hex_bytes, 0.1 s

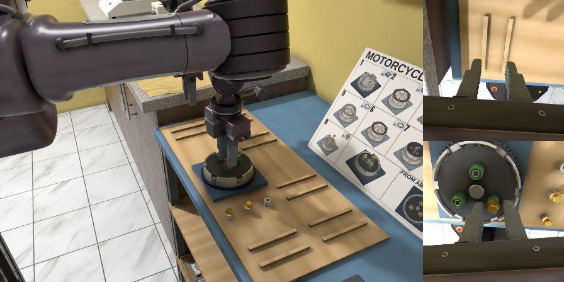R 19 489 668, 0 100 0, 55 0 -83, 24. L -79 459 925, 0 100 -1, 40 0 -92, 30. Base. Camera 580, -2 55 83, 100 4 0

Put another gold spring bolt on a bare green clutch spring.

7EF8417C37FE7FC739C71800800800800800800BA4800800800
